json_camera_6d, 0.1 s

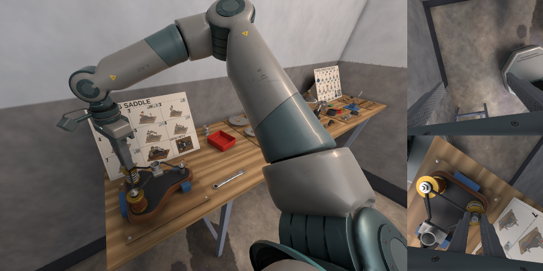R -256 93 485, 0 82 57, -82 -33 47, 21. L -588 321 63, 0 82 57, 87 -28 40, 128. Base. Head -38 35. Camera 488, 0 -82 -57
{"right": {"position": [-0.256, 0.093, 0.485], "rotation": [-0.577, 0.467, -0.670, -0.817, -0.331, 0.473], "gripper": 0.021}, "left": {"position": [-0.588, 0.321, 0.063], "rotation": [-0.489, -0.496, 0.718, 0.872, -0.282, 0.399], "gripper": 0.128}, "base": [0.000, 0.000, 0.000], "head": [-0.668, 0.603]}

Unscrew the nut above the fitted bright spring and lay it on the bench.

{"right": {"position": [-0.256, 0.093, 0.485], "rotation": [-0.578, 0.467, -0.669, -0.816, -0.330, 0.474], "gripper": 0.000}, "left": {"position": [-0.588, 0.322, 0.063], "rotation": [-0.489, -0.496, 0.717, 0.872, -0.282, 0.399], "gripper": 0.128}, "base": [0.000, 0.000, 0.000], "head": [-0.667, 0.603]}
